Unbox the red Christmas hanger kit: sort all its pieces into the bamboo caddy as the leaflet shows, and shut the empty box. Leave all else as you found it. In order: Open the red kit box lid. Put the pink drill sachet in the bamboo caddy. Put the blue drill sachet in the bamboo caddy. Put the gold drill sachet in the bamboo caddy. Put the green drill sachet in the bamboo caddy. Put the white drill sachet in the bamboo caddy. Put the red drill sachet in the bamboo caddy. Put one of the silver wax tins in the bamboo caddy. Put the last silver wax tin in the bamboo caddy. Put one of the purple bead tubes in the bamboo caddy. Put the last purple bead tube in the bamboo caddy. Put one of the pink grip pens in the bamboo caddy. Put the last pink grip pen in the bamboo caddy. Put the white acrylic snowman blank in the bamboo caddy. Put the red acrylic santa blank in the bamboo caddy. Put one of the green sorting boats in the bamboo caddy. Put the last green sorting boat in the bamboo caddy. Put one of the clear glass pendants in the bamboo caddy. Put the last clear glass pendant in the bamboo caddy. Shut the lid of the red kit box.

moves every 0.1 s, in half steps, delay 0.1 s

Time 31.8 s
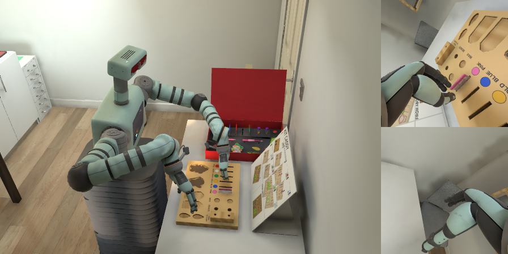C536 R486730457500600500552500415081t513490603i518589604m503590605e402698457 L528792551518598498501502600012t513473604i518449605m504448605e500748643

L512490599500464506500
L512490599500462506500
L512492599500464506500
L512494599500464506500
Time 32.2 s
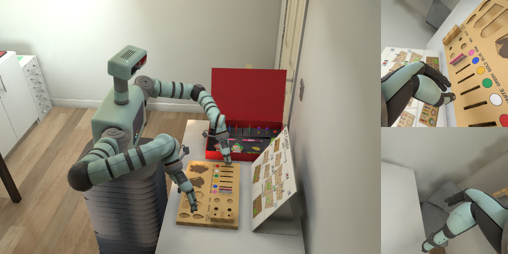C536 R486730457500600500552500415081t513490603i518589604m503590605e401698457 L531790573515599502473502596013t513473604i518448605m504447605e498746663

L512494599499464504500
L514494598499464504500
L513496596499464504500
L511498598499464504500
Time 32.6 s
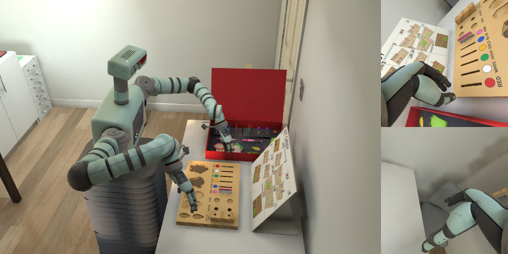C536 R486730457500600500552500415081t513490603i518589604m503590605e401698457 L535789595510599504448502585013t513473604i518448605m504447605e492743680

L512496599499464504500
L514498598499462504500
L513500596499462504500
L511500598497464503500
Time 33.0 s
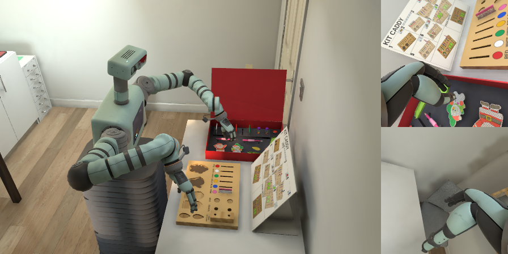C536 R486730457500600500552500415081t513490603i518589604m503590605e402698457 L537789614507600504428502569013t513473604i518448605m504447605e483739694

L514500598497464503500
L512502599497464503500
L511502598497464503500
L513504596497464503500
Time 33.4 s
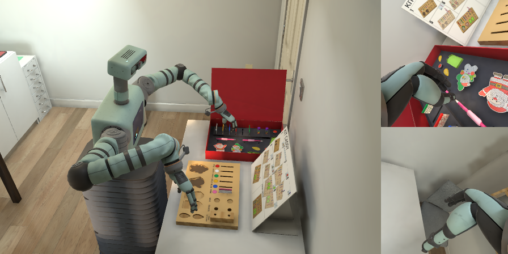C536 R486730457500600500552500415081t513490603i518589604m503590605e402698457 L541790639503600503410501543013t513473604i518448605m504447605e474735704

L513506596496464501500
L511510592496466501500e473480518
L507520565499476501500
L504524538500486500500
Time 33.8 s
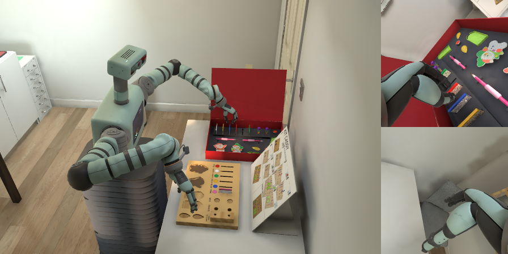C536 R486729457500600500552500415081t513490603i518589604m503590605e402698457 L544792659501600500402501518013t513473604i518448605m504447605e466730710

L501518518500492500500
hold
hold
hold
hold
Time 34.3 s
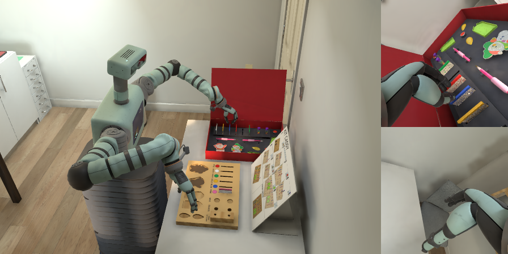C536 R486730457500600500552500415081t513490603i518589604m503590605e402697457 L544796662500600500401500514013t513473604i518448605m504447605e465731710

hold
L499496499
hold
L499498499
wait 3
L494518500
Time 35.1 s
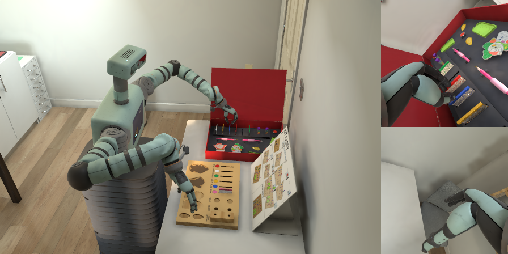C536 R486730457500600500552500415081t513490603i518589604m503590605e402697457 L544796662500600500401500514013t513473604i518448605m504447605e465731710

L493538498
L494542500
L497538500
L499522501
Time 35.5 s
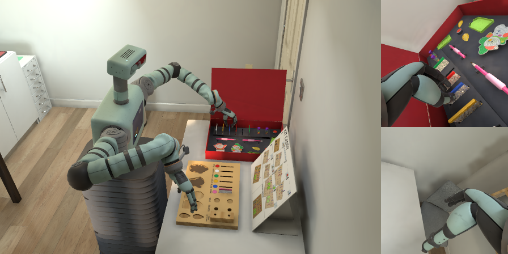C536 R486730457500600500552500415081t513490603i518589604m503590605e402697457 L543803662500600500401500514013t513473604i518448605m504447605e465735710

hold
L497498500
Lt500497500i500503500m500503500
Lt500495500i500505500m500505500
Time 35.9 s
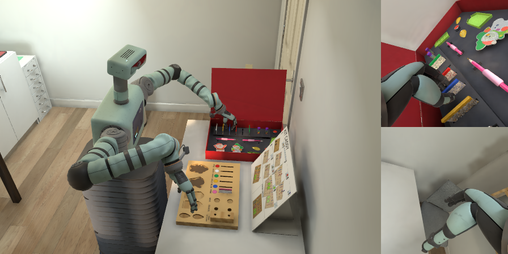C536 R486729457500600500552500415081t513490603i518589604m503590605e402697457 L543806662500600500401500514013t513473604i518448605m504448605e465737709

Lt500495500i500505500m500505500
Lt500495500i500505500m500506500
Lt500495500i500505500m500506500
Lt500499500i500505500m500504500
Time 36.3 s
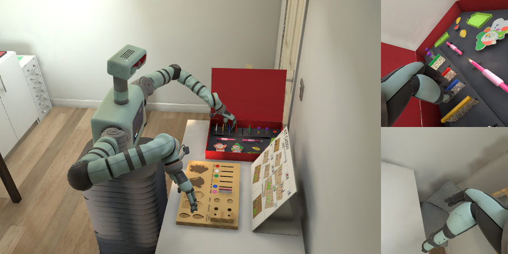C536 R486730457500600500552500415081t513490603i518589604m503590605e402697457 L543806662500600500401500514002t513468605i518453606m504453606e465737709

Lt500495498i500503498m500501498
Lt501491496i499504497m500502497
Lt501490496m500501498
Lt501490497i499505498m500503499
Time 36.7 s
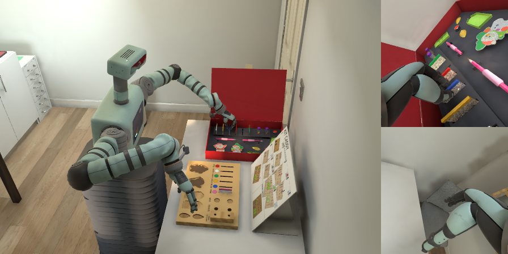C536 R486730457500600500552500415081t513490603i518589604m503590605e402697457 L543806662500600500401500514000t513467604i518454605m504454605e465737709

hold
Lt501492498m500504499
hold
L499494501
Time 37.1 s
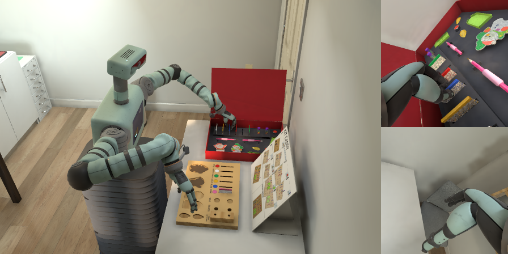C536 R486730457500600500552500415081t513490603i518589604m503590605e402697457 L543806662500600500401500514000t513467604i517454605m504454606e465737709

L499474501
L499448499
L496426487501504501500
L495416474501510501500
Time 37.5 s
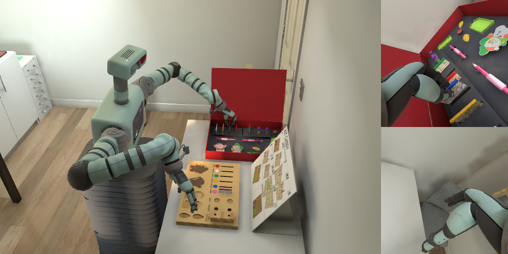C536 R486729457500600500552500415081t513490603i518589604m503590605e402697457 L543801662500600500401500514000t513467605i517454605m504454606e465734710

L491436448500522500500
L489464422497532500500
L487482412499536501500
L486490411500536500500
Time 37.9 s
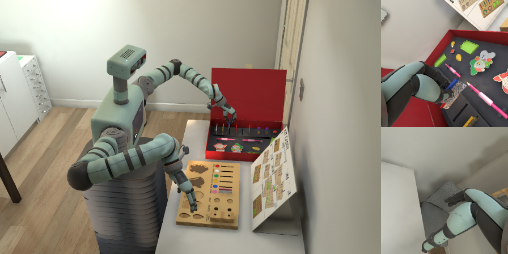C536 R486730457500600500552500415081t513490603i518589604m503590605e402697457 L542787648500600500405500532000t513467605i517454605m504454606e467729709

L486494411499536499500
L486494411499536499500
L487494412500536500500
L487498412499536501500
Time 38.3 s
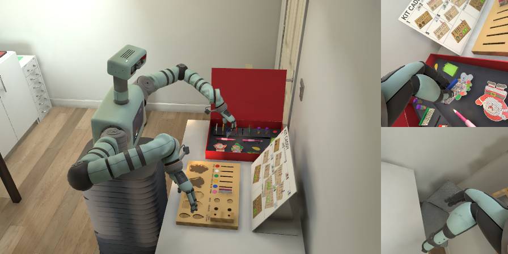C536 R486730457500600500552500415081t513490603i518589604m503590605e402697457 L539786628500600500418500557000t513467605i517454605m504454606e476734702

L486498411497536500500
L486498411499536499500
L487500412499536499500
L487500412499536499500
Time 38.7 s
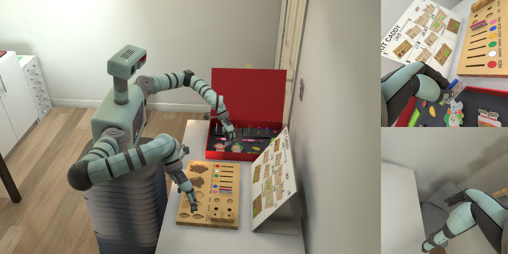C536 R486730457500600500552500415081t513490603i518589604m503590605e402697457 L537787610500600500435500576000t513467605i517454605m504454606e485739692

L486500413500534500500
L486502413500534500500
L487502412497536500500
L487502412497536500500
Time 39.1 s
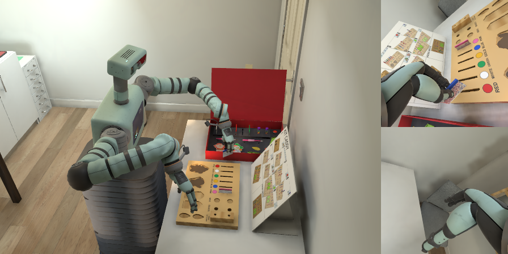C536 R486730457500600500552500415081t513490603i518589604m503590605e401697457 L534788588500600500461500592000t513467605i517454605m504454606e493743678

L486504413499536499500
L484504412500536497500t500492497i500506498
L483506413500534494500
L482508418499532490500
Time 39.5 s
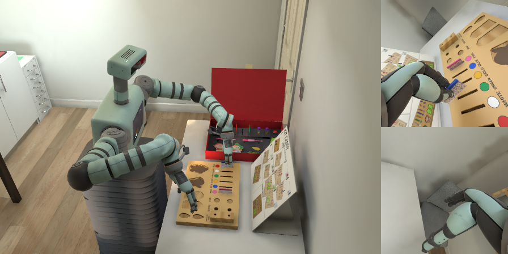C536 R486730457500600500552500415081t513490603i518589604m503590605e401697457 L531789567501600500488501599000t513467605i517454605m504454606e499746660

L480514425497532486500
L481520432499530484500
L487530455499518487500
L492536480499508493500
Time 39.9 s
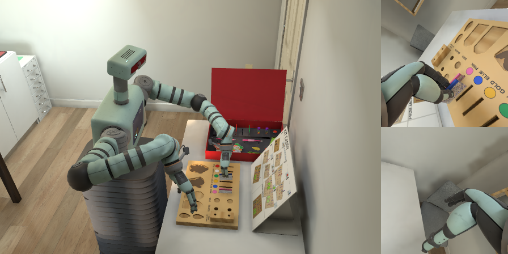C536 R486730457500600500552500415081t513490603i518589604m503590605e401697457 L527794551510599498512501599000t513467604i518454605m504454606e499749643

L496522496
hold
hold
hold
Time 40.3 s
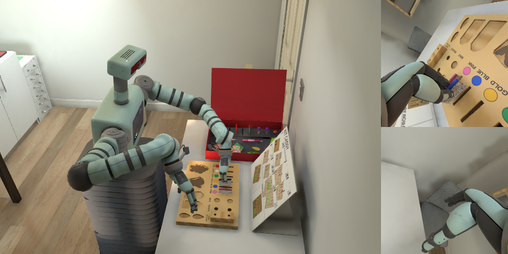C536 R486730457500600500552500415081t513490603i518589604m503590605e402697457 L527799549512599497514501599000t513467604i518454605m504454606e498752640

hold
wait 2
L499496504
hold
hold
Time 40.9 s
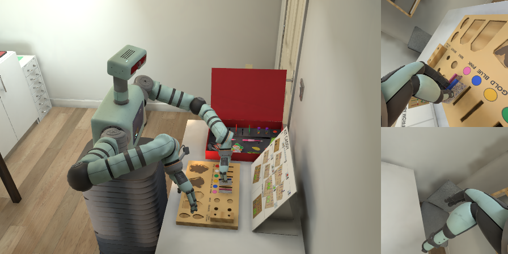C536 R486730457500600500552500415081t513490603i518589604m503590605e401697457 L527798549512599497513501599000t513467604i518454605m504454606e498752640

hold
L497500503499502496500
L494506503497502491500
L494510503
L497510503500500500500
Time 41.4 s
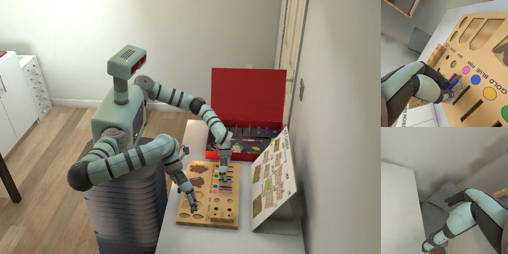C536 R486730457500600500552500415081t513490603i518589604m503590605e401697457 L527799549515599496514502599000t513467604i518454605m504454606e498753641

L500512503501500507500
L501512501503500514500
L506516500501500516500
L506518500501500513500
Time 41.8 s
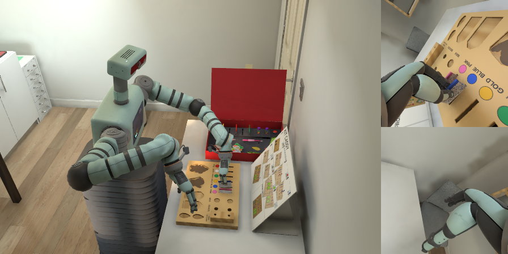C536 R486730457500600500552500415081t513490603i518589604m503590605e401697457 L527803549510600498514501599000t513467604i518454605m504454606e497754639

L503510503501500507500
hold
hold
Lt500493498i500504499m500503499
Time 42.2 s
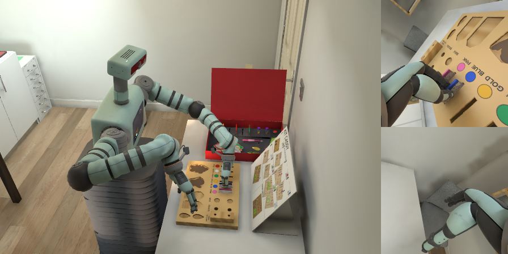C536 R486730457500600500552500415081t513490603i518589604m503590605e401697457 L528806549503600498514502599000t513467604i518454605m504454606e496755636

L499494501t500498500i500501500m500501500
Lt500501500i500499500m500499500
L497492503t500501500
L497486503t500502500i500498500m500498500
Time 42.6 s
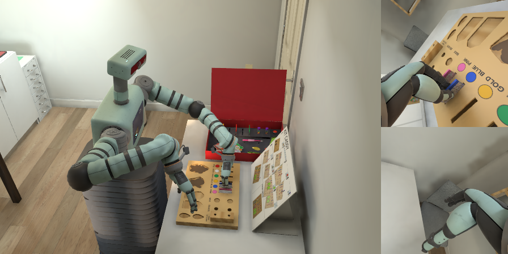C536 R486730457500600500552500415081t513490603i518589604m503590605e401697457 L528805549503600498514501599002t512468605i518454606m504454606e496755636

L499478504t500502500i500497500m500497500
L498464507t500504500i500496500m500496500
L498450513500496500500t500501500i500499500m500498500
L501448538500484500500t500503500i500497500m500497500e516470551
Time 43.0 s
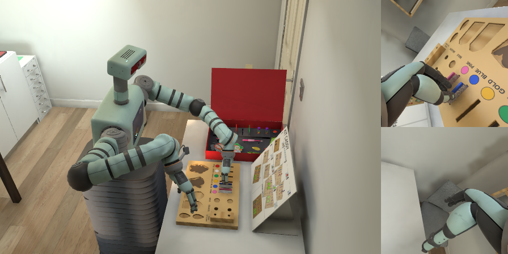C536 R486730457500600500552500415081t513490603i518589604m503590605e401697457 L528799550503600498514501599009t512471605i518450606m503450606e498753637

L502454568500474500500e511470581
L503466586499468501500
L504478593500464503500
L503490595500464503500
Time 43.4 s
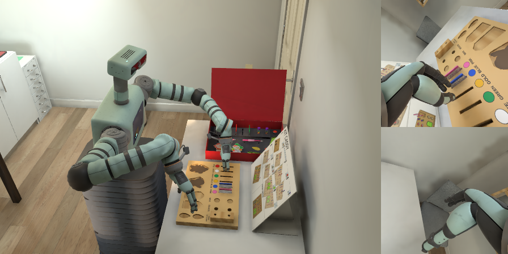C536 R486730457500600500552500415081t513490603i518589604m503590605e401697457 L529791562504600498496502600013t512473605i518448606m503448606e499747654

L503492592500464503500
L504492591501464501500
L504492591501464501500
L503494592499466501500
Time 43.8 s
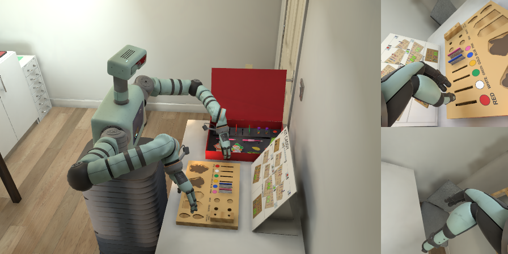C536 R486730457500600500552500415081t513490603i518589604m503590605e401698457 L530790585503600500465501594013t512474605i518448606m503448606e495744674

L504496593499466501500
L504496593501464501500
L504496591501464501500
L504498591501464501500
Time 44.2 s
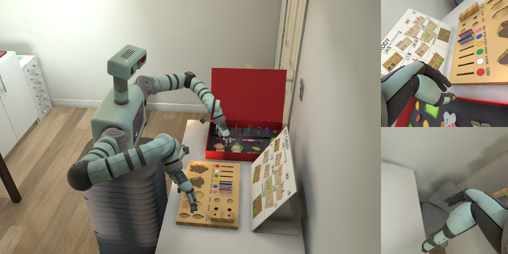C536 R486730457500600500552500415081t513490603i518589604m503590605e401698457 L531789603502600500444502582013t512474605i518448606m503448606e486740690

L504498591500464503500
L504498591499464501500
L503500592500464500500
L503502592501464501500
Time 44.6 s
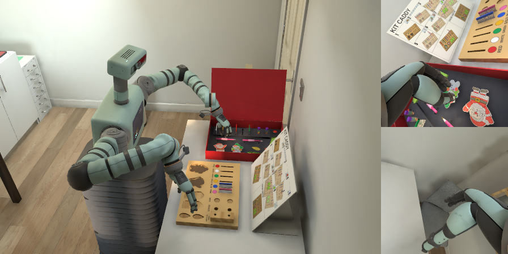C536 R486730457500600500552500415081t513490603i518589604m503590605e402698457 L532789626501600499421501561013t512474605i518448606m503448606e476735702

L504502591501464501500
L504502591500464500500
L504504591500464500500
L503508589500466500500
